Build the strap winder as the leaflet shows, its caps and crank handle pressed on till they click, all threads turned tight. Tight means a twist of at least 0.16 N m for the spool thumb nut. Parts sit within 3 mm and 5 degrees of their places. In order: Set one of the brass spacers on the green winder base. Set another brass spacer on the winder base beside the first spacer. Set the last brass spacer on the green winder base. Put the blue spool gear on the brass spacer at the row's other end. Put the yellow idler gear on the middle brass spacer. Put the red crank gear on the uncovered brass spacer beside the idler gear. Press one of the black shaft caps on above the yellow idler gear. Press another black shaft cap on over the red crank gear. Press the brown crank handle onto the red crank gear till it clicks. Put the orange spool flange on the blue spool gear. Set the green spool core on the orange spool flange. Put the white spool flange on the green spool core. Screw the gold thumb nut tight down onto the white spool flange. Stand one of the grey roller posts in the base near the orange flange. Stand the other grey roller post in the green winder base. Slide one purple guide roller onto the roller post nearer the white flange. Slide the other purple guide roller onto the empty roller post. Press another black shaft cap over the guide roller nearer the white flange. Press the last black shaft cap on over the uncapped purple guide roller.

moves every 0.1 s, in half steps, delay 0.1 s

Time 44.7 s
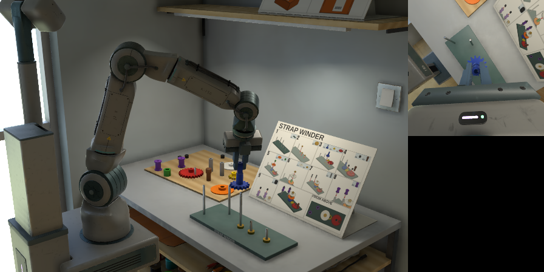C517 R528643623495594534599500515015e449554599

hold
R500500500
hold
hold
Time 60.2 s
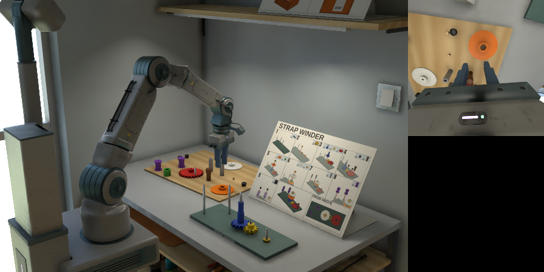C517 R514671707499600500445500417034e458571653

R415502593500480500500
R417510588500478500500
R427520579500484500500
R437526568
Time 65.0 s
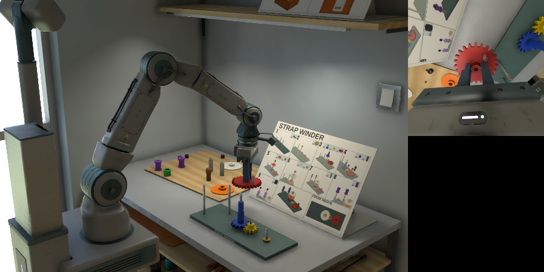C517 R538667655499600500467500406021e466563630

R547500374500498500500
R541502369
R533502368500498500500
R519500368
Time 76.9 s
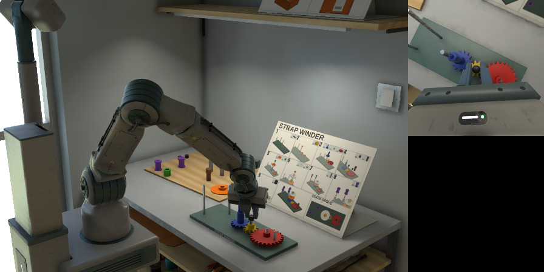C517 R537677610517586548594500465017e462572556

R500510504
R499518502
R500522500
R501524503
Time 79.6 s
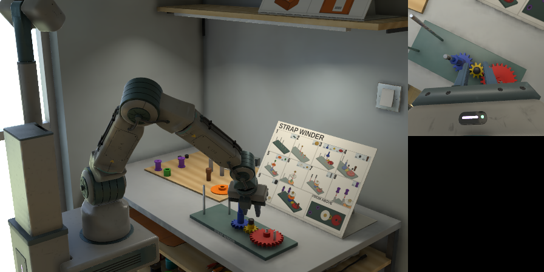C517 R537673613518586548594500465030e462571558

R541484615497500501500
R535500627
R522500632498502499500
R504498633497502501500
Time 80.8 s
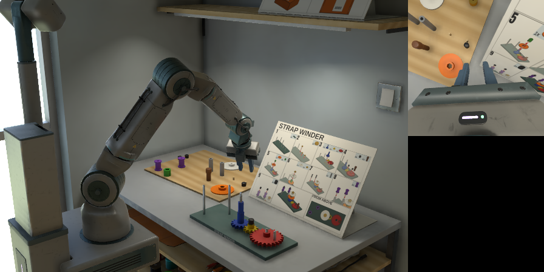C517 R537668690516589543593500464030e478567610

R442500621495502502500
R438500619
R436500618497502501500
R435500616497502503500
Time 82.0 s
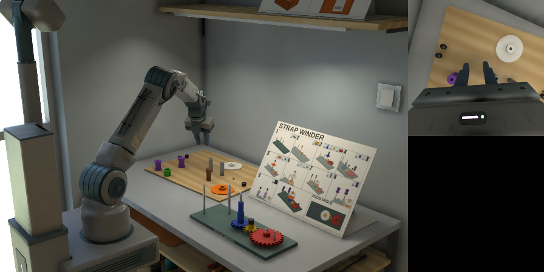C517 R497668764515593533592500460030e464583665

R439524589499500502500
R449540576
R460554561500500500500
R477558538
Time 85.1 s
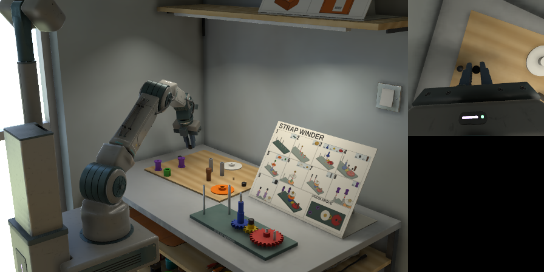C517 R487676777514594532592500460016e459594677

R558490379497494501500
R558496379498494499500e536444413
R556496380500494500500
R556496378499494502500
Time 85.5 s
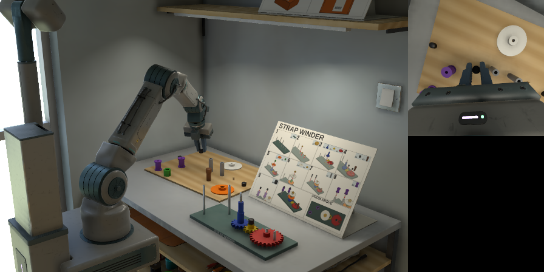C517 R499673752513594532593500464016e466579658

R555496378
R553496377498496499500
R553496377498494499500
R550496378499494502500
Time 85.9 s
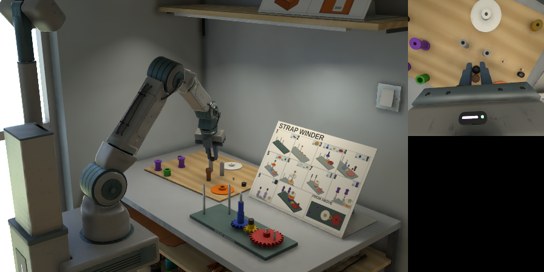C517 R510672726511594533595500468016e471570640

R548496377499494502500
R546496376500494500500
R545496375500494500500
R545496374
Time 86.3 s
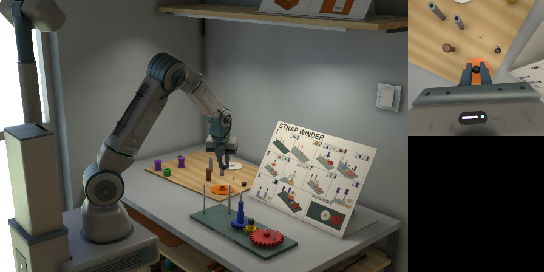C517 R520671700510594533596500472016e473565622

R545496374499496502500
R541496374497494501500
R541496374498494499500e496498420
R539496373500494500500e496500421
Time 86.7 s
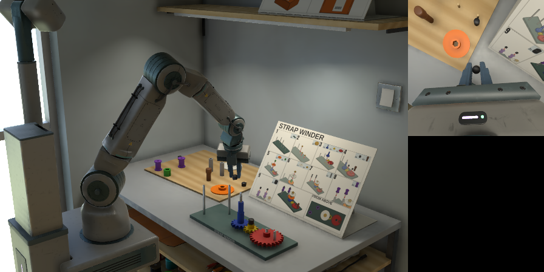C517 R529670673508594533597500475016e472563605

R538496370500494500500e493502427
R535496371
R535496373500496500500
R534496370500494500500
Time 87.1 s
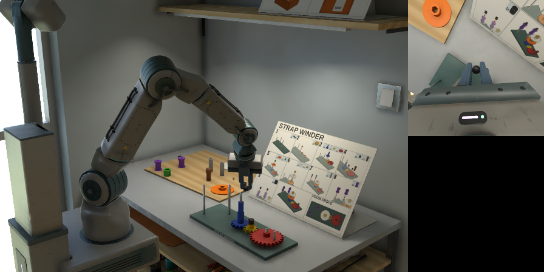C517 R536669646507594534598500479016e470563590

R532496370500494500500
R530500373499494502500
R528504379500492500500
R527516391
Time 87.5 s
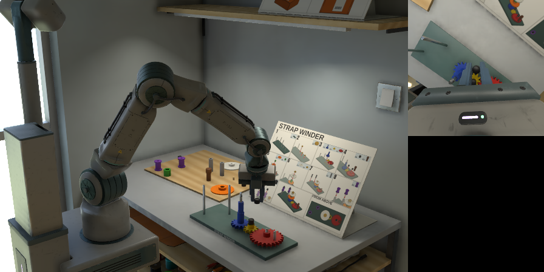C517 R542669619505594534599500483016e469566576

R522524407498498499500
R514534438
R508536467
R504524486
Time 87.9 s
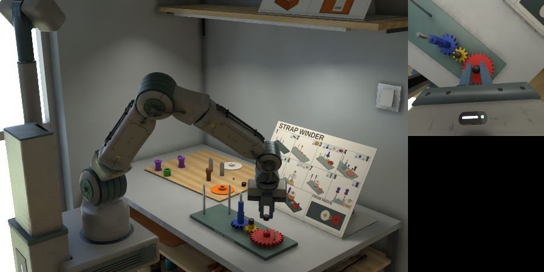C517 R547674600505594534599500486016e471571567

hold
hold
hold
R497504501
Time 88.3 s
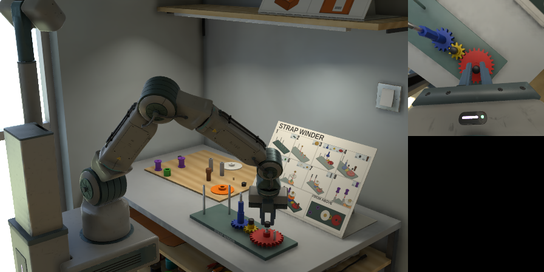C517 R547677598505594534599500486016e472572566

R497508503
R497514503
R499518502
R502522501
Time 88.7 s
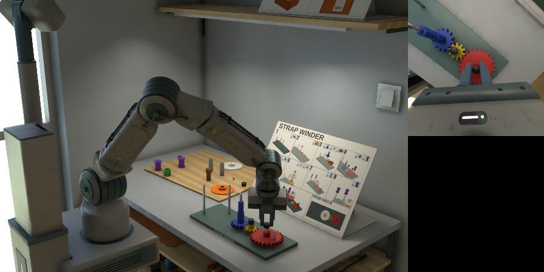C517 R547678598505594534599500486016e473573566

R501528503
R501538503
R498540504
R499528506
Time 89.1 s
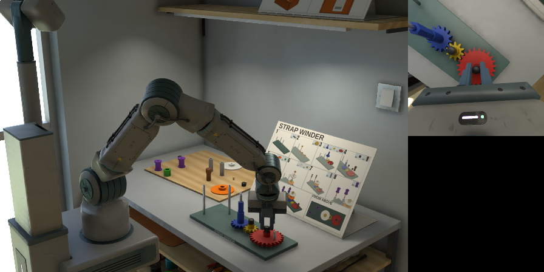C517 R547681598505594533599499486017e474574565

R499528506501500503500
hold
hold
R499510502
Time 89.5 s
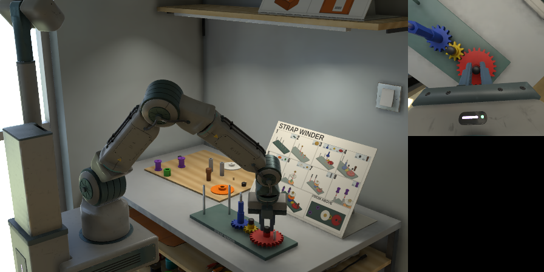C517 R547682598506594534599499486017e475575565

R498496499
R498494499
hold
hold
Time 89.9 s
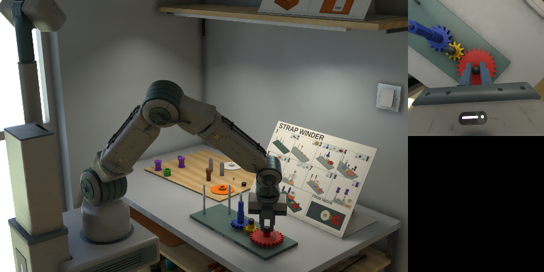C517 R547682598505594534599500486016e474575565

R499494502500500500510
hold
hold
hold
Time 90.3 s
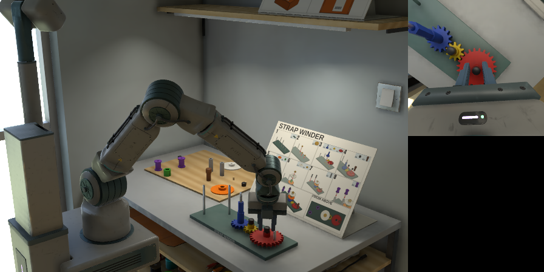C517 R547681598505594534599500486026e474574565

hold
hold
R498480504
R497460516499500502509
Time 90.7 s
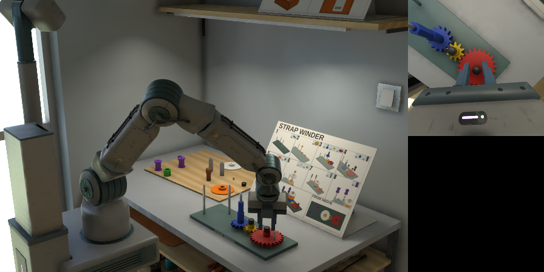C517 R547681598505594534599500486026e474574565

R491460555497500501500
R485474596493498501500
R480486624490498502500
R478492633488498501500e510482575
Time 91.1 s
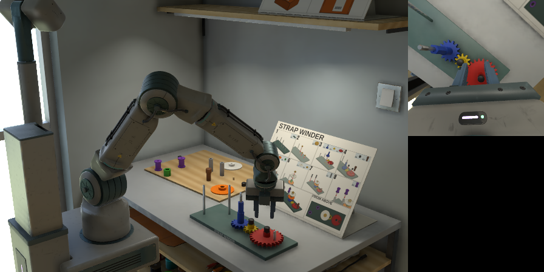C517 R545674609504595532599500486035e472569572

R473496635489498500500
R471498634489498500500
R467498634488498501500
R466498631490498502500
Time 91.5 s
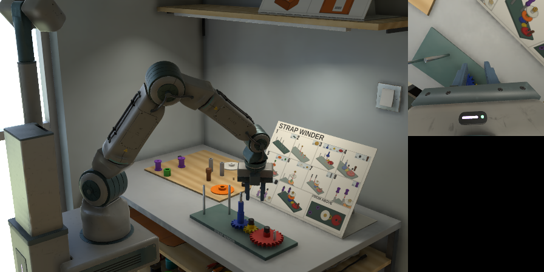C517 R540673637503597524599500488035e474566589

R460496629491496500500
R454496628489498500500
R451496629489498500500
R447498628490498502500
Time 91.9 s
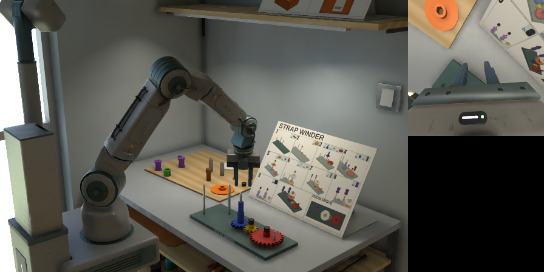C517 R532672665502599516599500490035e476566606

R443498623490498502500
R439498622491498500500
R435498620489498500500
R433498617488498501500e503528582
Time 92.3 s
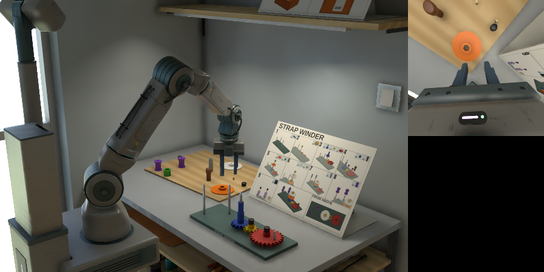C517 R522672688501600510600500491035e477568624

R436502609489498500500
R443508597491498500500
R457514573
R473520547
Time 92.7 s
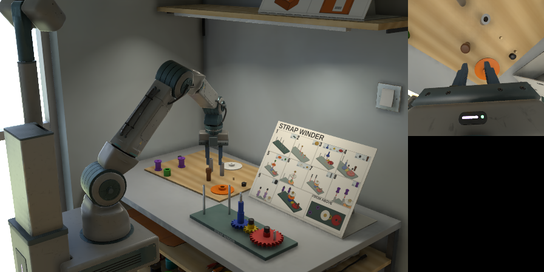C517 R508672715500600501600500492035e477575641

R487514520
hold
hold
hold
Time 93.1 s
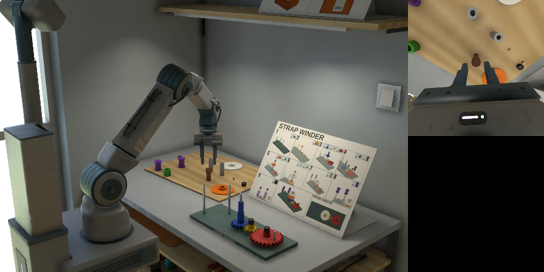C517 R504675721500600500600500492035e477578646

R500518500
R500536500
R502546501
R502542501
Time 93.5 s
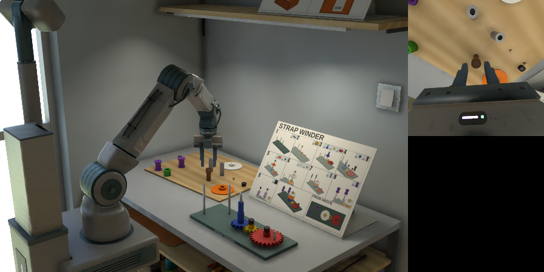C517 R504679721500600500600500493035e478579647

R500526500
hold
hold
R500498500500500500464
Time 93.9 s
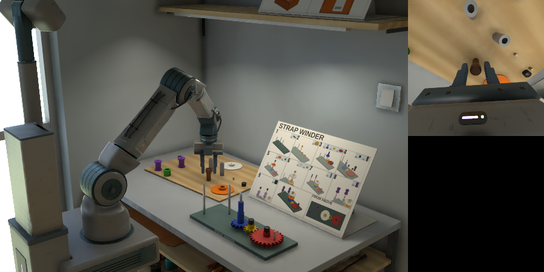C517 R504685721500600500600500493035e479581649

hold
hold
hold
hold
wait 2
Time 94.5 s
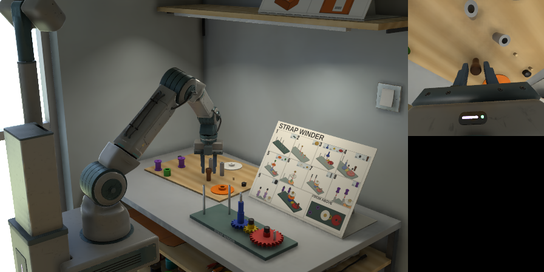C517 R504685721500600500600500493022e479581649

hold
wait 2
R501478498
R501458492
R513444460
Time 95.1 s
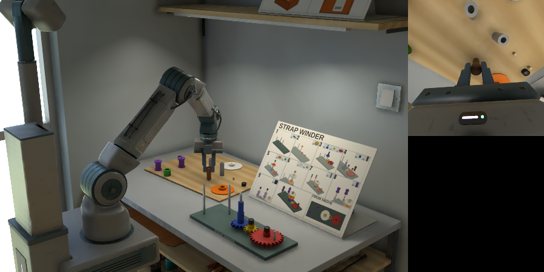C517 R504682721500600501600500493022e479581649

R529446425498498499500
R543458394500496500500
R545472380499492502500
R547484374499490502500e494466414
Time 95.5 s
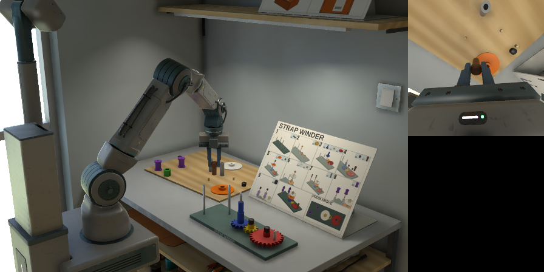C517 R510672704500600501600500495022e476572637

R547488374498492499500e494472421
R550492373498492499500
R548492373500492500500
R548494373499494502500
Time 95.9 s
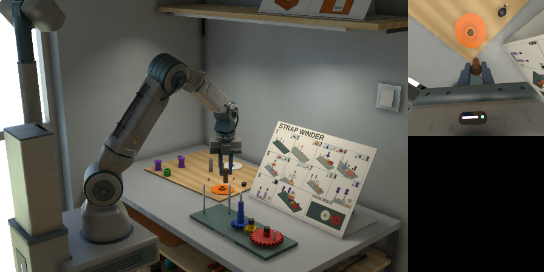C517 R520670677500600500600500501022e474565620

R548494373498494499500
R548494373498494499500
R548494373500492500500
R550492373500492500500
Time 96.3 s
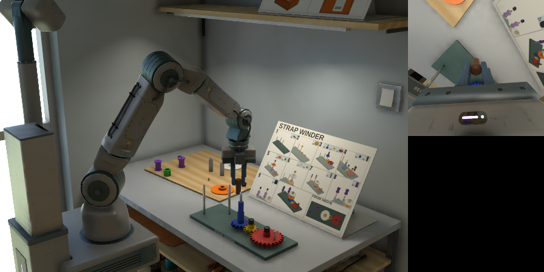C517 R530668650500600500600500506022e471562607

R550494373500494500500
R548494373498494499500
R547494374497492501500
R548496377499490502500e512514444
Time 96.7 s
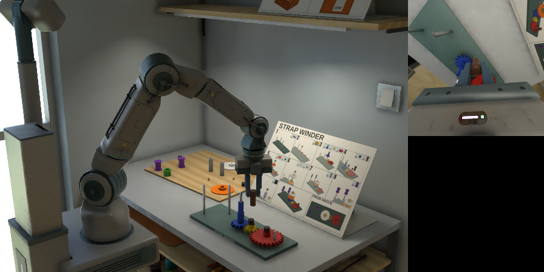C517 R540667623500600500599500511022e470562596

R547498381500490500500e514518443
R542500392
R535504406
R526510431498498499500
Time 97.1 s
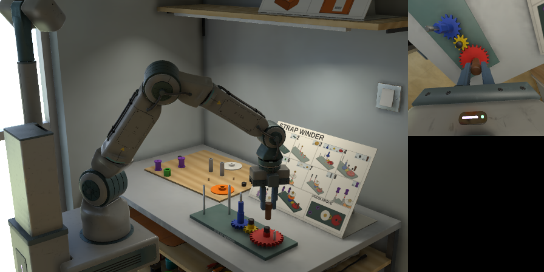C517 R549667599500600500599500517022e472565585

R519514452
R511510476
R503504493
hold
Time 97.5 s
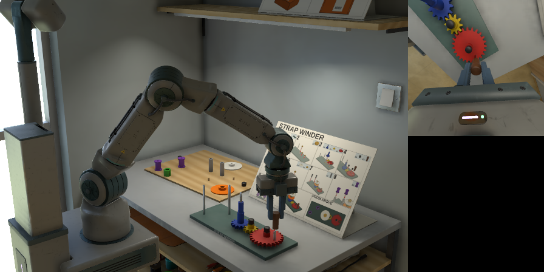C517 R552669590500600500598500517022e475568581

hold
hold
R498504499
R498508499
R498514499
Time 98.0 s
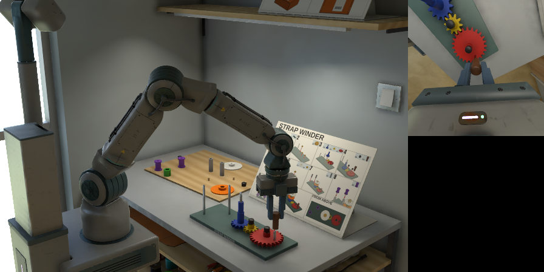C517 R552669590500600500598500517022e475568581

R498514499
R498510499
R500504500
hold
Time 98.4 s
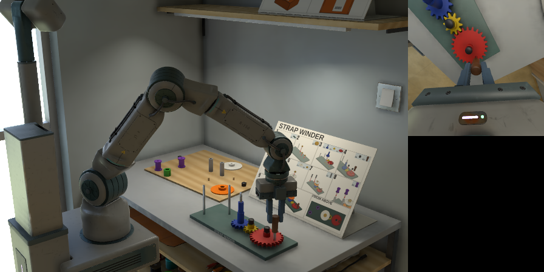C517 R552672590500600500598500517022e476569580

hold
R500512500
R500524500
R500530500
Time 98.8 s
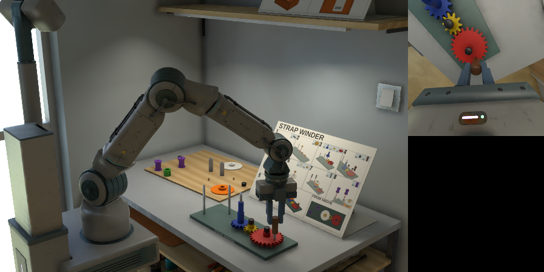C517 R552674590500600500598500517022e476569580

R500524500
R500514500
R499506502
hold
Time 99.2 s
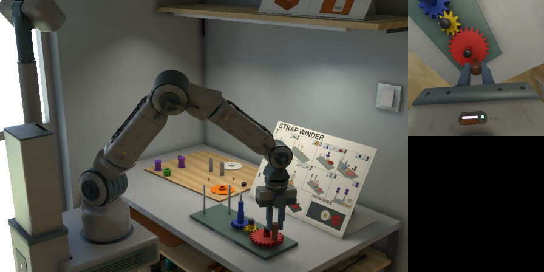C517 R552678590500600500598500517022e478571580

hold
R500498500502500501511
hold
R500500500500500500500
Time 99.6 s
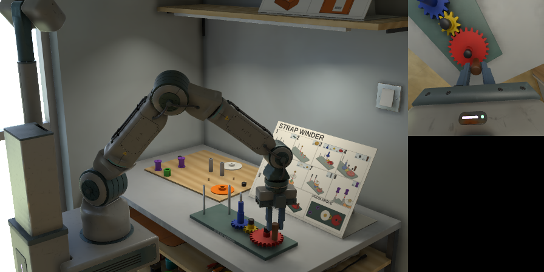C517 R552678590500600500598500517033e479571580

hold
hold
hold
R500488500
R500476500
